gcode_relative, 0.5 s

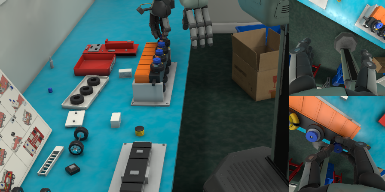R 409 -172 159, 1 0 -100, 21 -98 0, 17, tips 0 -15 144, 23 5 142, 0 20 147, -23 14 145. L 421 243 318, 0 0 -100, 0 -100 0, 126, tips 0 76 145, 23 -74 147, 0 -74 147, -23 -74 147. Base. Camera 826 1428 808, -17 -86 -49, -97 24 -7

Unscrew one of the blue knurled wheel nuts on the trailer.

T1 G91 G1 X-3.7 Y2.4 Z0.0 A-0.2 B0.0 C36.0 S2.4
T1 M100 (thumb) 0.0 -0.9 0.0
